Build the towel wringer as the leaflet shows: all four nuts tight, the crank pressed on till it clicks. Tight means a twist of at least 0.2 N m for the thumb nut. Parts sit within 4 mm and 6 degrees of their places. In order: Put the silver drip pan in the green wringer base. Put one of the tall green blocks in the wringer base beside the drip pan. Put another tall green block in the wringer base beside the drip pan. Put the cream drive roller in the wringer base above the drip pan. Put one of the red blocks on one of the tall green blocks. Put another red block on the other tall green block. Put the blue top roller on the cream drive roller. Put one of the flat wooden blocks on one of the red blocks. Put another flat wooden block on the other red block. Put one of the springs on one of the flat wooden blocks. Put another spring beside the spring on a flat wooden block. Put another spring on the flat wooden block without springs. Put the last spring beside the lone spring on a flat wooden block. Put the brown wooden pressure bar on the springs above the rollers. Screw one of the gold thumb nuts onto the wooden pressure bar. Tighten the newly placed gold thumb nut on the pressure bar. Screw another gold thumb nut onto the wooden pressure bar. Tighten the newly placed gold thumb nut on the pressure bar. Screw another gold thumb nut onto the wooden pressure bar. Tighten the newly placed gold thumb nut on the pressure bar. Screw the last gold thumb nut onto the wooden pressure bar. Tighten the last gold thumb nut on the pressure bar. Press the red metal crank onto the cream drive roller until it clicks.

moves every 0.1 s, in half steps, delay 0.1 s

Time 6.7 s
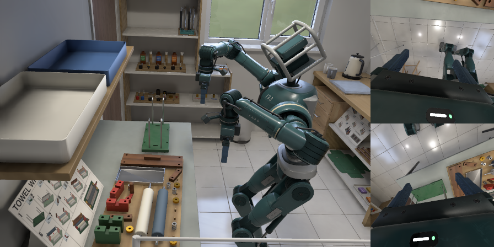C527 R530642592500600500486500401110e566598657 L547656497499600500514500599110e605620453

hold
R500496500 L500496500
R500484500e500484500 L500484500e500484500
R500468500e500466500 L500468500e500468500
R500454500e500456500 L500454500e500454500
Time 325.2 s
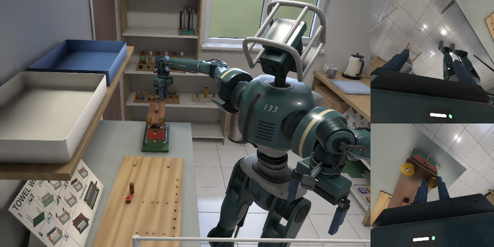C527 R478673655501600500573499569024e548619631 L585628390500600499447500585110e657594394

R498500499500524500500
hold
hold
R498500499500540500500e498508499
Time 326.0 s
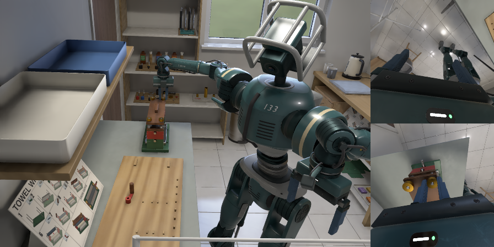C527 R478673655501600500600499499024e548620631 L585628390500600499447500585110e657594394

R498500499500602500500
R498500499500604500500e498506499
R498500499500604500500
R498498499500604500500
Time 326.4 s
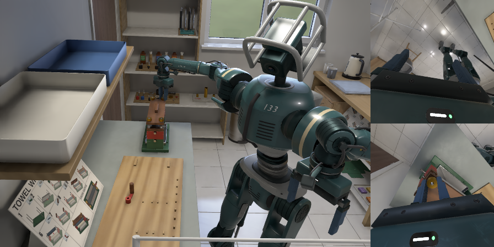C527 R478673655501600500573499431024e548621630 L585628390500600499447500585110e657594394

R498498499500598500500e498508499
R500498500500564500500
hold
R502500501500508500500
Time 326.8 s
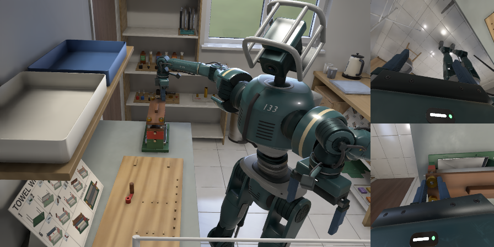C527 R478673655501600500519500402026e548623630 L584628390500600499447500585110e657594394

hold
hold
R502500501500502500510
hold
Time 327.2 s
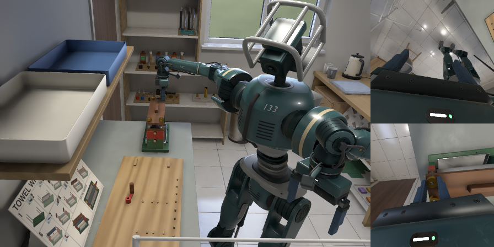C527 R478673655501600500517500401025e548623630 L584628390500600499447500585110e657594394

hold
hold
R498494499
R500468500
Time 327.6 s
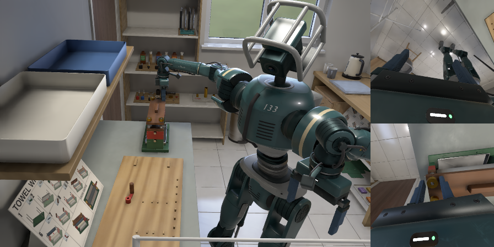C527 R478673655501600500516500401035e548623630 L584629390500600499447500585110e657594394

R500446500
R501458498
hold
hold
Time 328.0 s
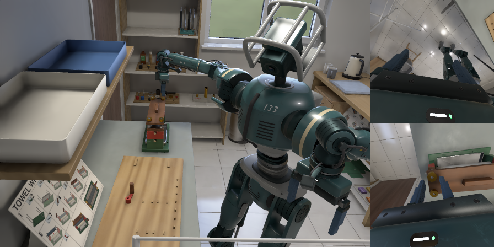C527 R478665655500600500516500401035e548620631 L584629390500600499447500585110e657594394

hold
hold
hold
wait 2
R497488457505478498504
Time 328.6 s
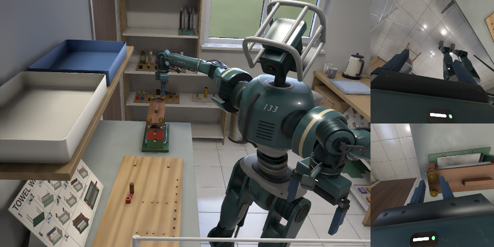C527 R478665655501600500516500401035e548620631 L584629390500600499447500585110e657594394

R493478412511456496500e513496501
R492476389514446493500e504484502
R490482389512446492500e493474501
R490488389510446491500e478478499
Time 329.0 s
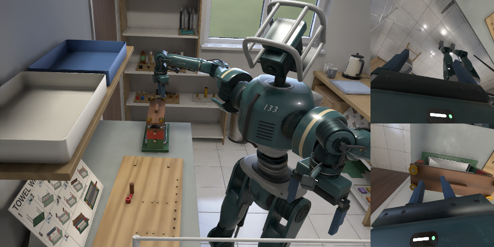C527 R476661638503600509545506411039e549619631 L584629390500600499447500585110e657594394

R490494389509446491500e470486498
R489496386509446491500e459474495 Le500500500
R489500386511448490500e447472492
R489504388511450490500e433488488
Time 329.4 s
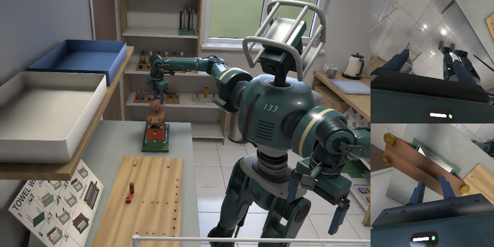C527 R474660614504598518576508435039e544614630 L584629390500600499447500585110e657594394

R488506390509454489500
R488510390509456489500
R490514390511456490500
R490520390511458490500
